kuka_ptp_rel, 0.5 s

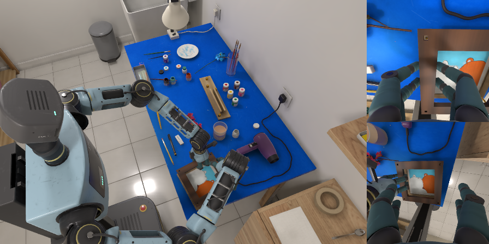R joints 58 20 -53 73 64 -95 123, 550 -94 198, -3 21 -98, 12 -97 -21, 112, tips 19 -66 131, 19 66 131, -19 67 131, -19 -66 131. L joints 76 11 -113 63 89 -62 154, 510 58 56, 0 0 -100, 14 -99 0, 24, tips 18 20 130, 19 -20 131, -19 -20 131, -19 20 131. Torso joints 760. Base. Camera 305 -428 1185, 16 54 -83, 94 -34 -5

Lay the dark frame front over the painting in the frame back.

L: PTP_REL {A1 -1.73, A2 -0.92, A3 0.04, A4 -2.42, A5 -0.27, A6 0.87, A7 -1.11}
L: GRIP(9.1)
